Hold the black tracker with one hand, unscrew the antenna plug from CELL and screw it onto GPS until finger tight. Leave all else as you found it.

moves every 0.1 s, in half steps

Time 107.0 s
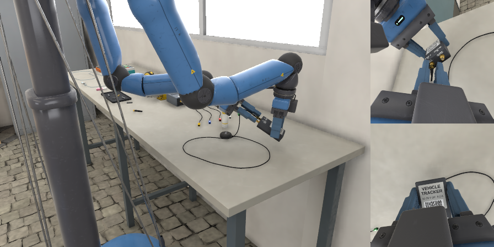C522 R572606484491599505457501409055e504556449 L559595494578550463438567460014e433562526

L498498499586556459500
L498500499586556459500
L498500499586556459500
L498498499586554459500
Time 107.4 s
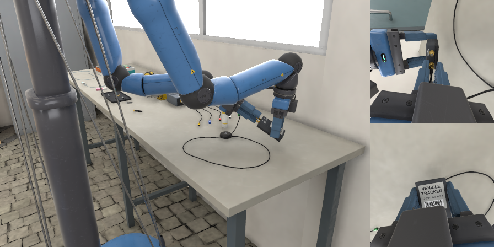C522 R572606484491599505457501409055e504556449 L559595494578551463467583544014e433562526

L497498501565540469500
L497498498529518486500
hold
L498500499500500500486
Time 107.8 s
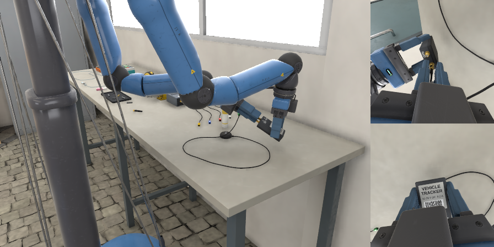C522 R572606484491599505458501409055e504556449 L559595494578550463482575564014e433562526

hold
hold
hold
hold
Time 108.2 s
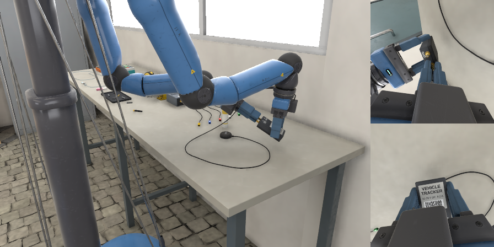C522 R572606484491599505457501410055e504556449 L559595494578550463482575564007e433562526

hold
L497498501464478517500
L497498501427454533500
L497498501415444539500
